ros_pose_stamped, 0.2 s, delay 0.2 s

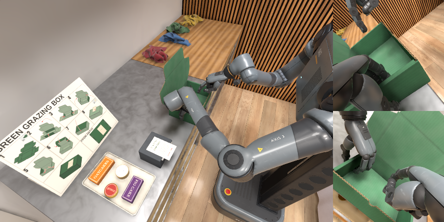R 457 -58 933, 0 1 -100, 100 7 0, 0, tips 35 77 95, 29 108 121, 6 40 65, -13 37 59. L 550 78 842, 0 0 -100, -1 100 0, 28, tips 17 -24 123, 26 -69 124, 6 -69 125, -15 -69 121. Base. Camera 356 658 1555, 30 -59 -75, -89 -45 -1
right_pose: {position: {x: 0.4574, y: -0.0577, z: 0.9334}, orientation: {x: -0.681, y: -0.732, z: -0.005, w: 0.002}}
right_gripper: {position: 0.0000}
right_thumb: {thumb_x: 0.0353, thumb_y: 0.0772, thumb_z: 0.0948}
right_index: {index_x: 0.0294, index_y: 0.1085, index_z: 0.1210}
right_middle: {middle_x: 0.0056, middle_y: 0.0401, middle_z: 0.0648}
right_ring: {ring_x: -0.0130, ring_y: 0.0374, ring_z: 0.0591}
left_pose: {position: {x: 0.5503, y: 0.0777, z: 0.8416}, orientation: {x: 0.003, y: -1.000, z: 0.001, w: 0.002}}
left_gripper: {position: 0.0282}
left_thumb: {thumb_x: 0.0167, thumb_y: -0.0243, thumb_z: 0.1234}
left_index: {index_x: 0.0256, index_y: -0.0692, index_z: 0.1245}
left_middle: {middle_x: 0.0056, middle_y: -0.0686, middle_z: 0.1247}
left_ring: {ring_x: -0.0146, ring_y: -0.0694, ring_z: 0.1213}
base: {forward: 0.0000, left: 0.0000, turn_left: 0.000}

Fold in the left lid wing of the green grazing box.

right_pose: {position: {x: 0.4583, y: -0.0616, z: 0.9337}, orientation: {x: -0.681, y: -0.732, z: -0.003, w: -0.002}}
right_thumb: {thumb_x: 0.0353, thumb_y: 0.0774, thumb_z: 0.0946}
right_index: {index_x: 0.0294, index_y: 0.1093, index_z: 0.1208}
right_middle: {middle_x: 0.0056, middle_y: 0.0408, middle_z: 0.0650}
right_ring: {ring_x: -0.0131, ring_y: 0.0377, ring_z: 0.0598}
left_pose: {position: {x: 0.5500, y: 0.0781, z: 0.8411}, orientation: {x: 0.003, y: -1.000, z: 0.001, w: 0.002}}
left_gripper: {position: 0.0283}
left_thumb: {thumb_x: 0.0168, thumb_y: -0.0244, thumb_z: 0.1234}
left_index: {index_x: 0.0254, index_y: -0.0695, index_z: 0.1250}
left_middle: {middle_x: 0.0056, middle_y: -0.0682, middle_z: 0.1247}
left_ring: {ring_x: -0.0144, ring_y: -0.0693, ring_z: 0.1213}
